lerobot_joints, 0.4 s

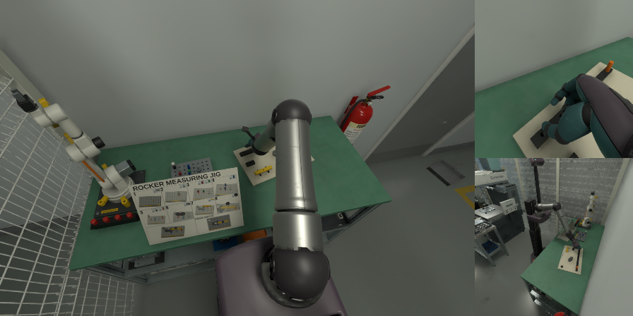R joints 14 73 8 80 11 -21 32, 724 -72 96, 41 39 -82, 68 -74 -1, 20, tips 15 23 124, 15 70 125, 7 44 74, -10 40 66, -22 39 60. Torso joints 910. Base. Head -11 53. Camera 17 138 928, 59 -12 -80, -20 -98 0
{"j1.pos": 14.4, "j2.pos": 72.8, "j3.pos": 8.1, "j4.pos": 79.8, "j5.pos": 10.6, "j6.pos": -21.5, "j7.pos": 32.3, "grip.pos": 20, "thumb_x.pos": 15.0, "thumb_y.pos": 22.7, "thumb_z.pos": 124.0, "index_x.pos": 15.4, "index_y.pos": 70.5, "index_z.pos": 125.2, "middle_x.pos": 6.6, "middle_y.pos": 44.0, "middle_z.pos": 74.2, "ring_x.pos": -9.8, "ring_y.pos": 40.4, "ring_z.pos": 66.2, "little_x.pos": -21.5, "little_y.pos": 38.9, "little_z.pos": 59.7, "t1.pos": 910.0, "forward.pos": 0.0, "left.pos": 0.0, "turn_left.pos": 0.0, "pan.pos": -11.5, "tilt.pos": 52.7}

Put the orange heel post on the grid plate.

{"j1.pos": 12.7, "j2.pos": 74.8, "j3.pos": -3.7, "j4.pos": 73.0, "j5.pos": 28.6, "j6.pos": -17.2, "j7.pos": 33.0, "grip.pos": 20, "thumb_x.pos": 15.7, "thumb_y.pos": 22.9, "thumb_z.pos": 124.0, "index_x.pos": 15.3, "index_y.pos": 70.6, "index_z.pos": 125.2, "middle_x.pos": 6.6, "middle_y.pos": 44.4, "middle_z.pos": 73.4, "ring_x.pos": -9.9, "ring_y.pos": 40.4, "ring_z.pos": 66.2, "little_x.pos": -21.3, "little_y.pos": 38.8, "little_z.pos": 59.7, "t1.pos": 910.0, "forward.pos": 0.0, "left.pos": -0.1, "turn_left.pos": 0.0, "pan.pos": -11.5, "tilt.pos": 52.7}
